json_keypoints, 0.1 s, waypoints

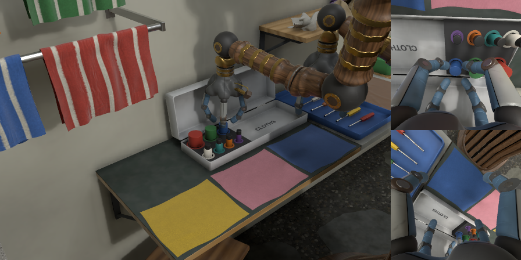R 401 -71 950, 0 0 -100, 9 100 0, 172, tips 0 -96 179, 95 0 179, 0 95 179, -95 0 179. L 635 157 873, 7 -1 -100, -73 68 -6, 50, tips 0 34 179, 34 0 179, 0 -35 179, -34 0 179. Base. Camera -261 929 1541, 70 -50 -52, -60 -80 -5
{"right": {"points": [402.0, -71.1, 1070.2, 393.2, -166.5, 950.1, 409.7, 24.6, 950.2], "thumb": [0.0, -96.2, 179.2], "index": [95.2, 0.0, 179.3], "middle": [0.0, 95.2, 179.3], "ring": [-95.2, 0.0, 179.3]}, "left": {"points": [627.2, 158.7, 992.7, 610.0, 180.8, 870.9, 660.6, 133.3, 875.0], "thumb": [0.0, 34.5, 179.1], "index": [34.3, 0.1, 178.8], "middle": [0.2, -34.7, 179.1], "ring": [-34.2, 0.1, 179.0]}, "base": [0.0, 0.0, 0.000]}

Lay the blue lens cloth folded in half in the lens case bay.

{"right": {"points": [401.5, -76.8, 1069.9, 388.4, -164.4, 949.7, 415.3, 11.4, 950.2], "thumb": [0.0, -91.2, 179.2], "index": [84.1, 0.0, 179.3], "middle": [0.0, 84.1, 179.3], "ring": [-84.1, 0.0, 179.3]}, "left": {"points": [625.6, 154.6, 1004.7, 608.7, 177.0, 883.0, 659.6, 130.5, 887.0], "thumb": [0.0, 34.6, 179.1], "index": [34.5, 0.1, 178.8], "middle": [0.2, -34.9, 179.1], "ring": [-34.5, 0.1, 179.0]}, "base": [0.0, 0.2, 0.000]}
